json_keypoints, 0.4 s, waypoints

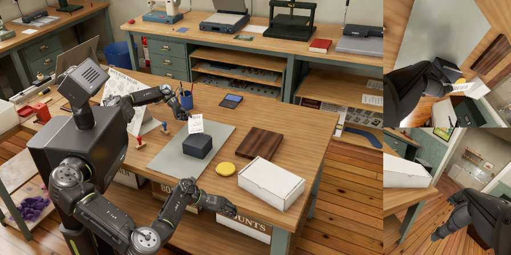R 517 39 117, 25 21 -94, 96 2 26, 79, tips 13 -6 105, 18 85 106, 3 85 105, -10 85 103, -24 85 88. L 258 576 171, 85 -53 0, 0 0 100, 0, tips 12 -36 103, 15 -43 104, 5 -38 52, -9 -36 47, -19 -35 43. Base. Camera 683 -830 1155, -24 78 -58, 97 24 -7
{"right": {"points": [486.9, 13.9, 230.3, 469.3, 38.0, 104.0, 564.7, 40.2, 129.9], "thumb": [13.1, -6.4, 104.5], "index": [17.6, 85.2, 105.5], "middle": [3.5, 84.9, 105.3], "ring": [-10.4, 85.1, 102.5], "little": [-23.6, 84.6, 87.6]}, "left": {"points": [156.1, 639.6, 170.9, 257.7, 575.8, 181.3, 257.8, 575.8, 161.3], "thumb": [12.5, -35.8, 103.5], "index": [15.2, -42.6, 104.3], "middle": [5.0, -37.8, 52.5], "ring": [-8.9, -35.7, 46.9], "little": [-18.5, -35.4, 42.8]}, "base": [0.0, 0.0, 0.000]}

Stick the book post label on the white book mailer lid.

{"right": {"points": [487.6, 13.6, 230.0, 469.9, 37.9, 103.7, 565.4, 40.0, 129.5], "thumb": [13.1, -6.5, 104.6], "index": [17.6, 84.6, 105.4], "middle": [3.5, 85.1, 105.3], "ring": [-10.3, 85.3, 102.5], "little": [-23.7, 84.7, 87.7]}, "left": {"points": [156.6, 639.1, 171.0, 258.3, 575.4, 181.4, 258.3, 575.3, 161.4], "thumb": [18.1, -54.8, 94.5], "index": [18.1, -24.5, 94.5], "middle": [5.0, -37.7, 52.3], "ring": [-9.1, -35.9, 46.6], "little": [-18.2, -35.5, 42.9]}, "base": [21.5, -69.0, 0.124]}
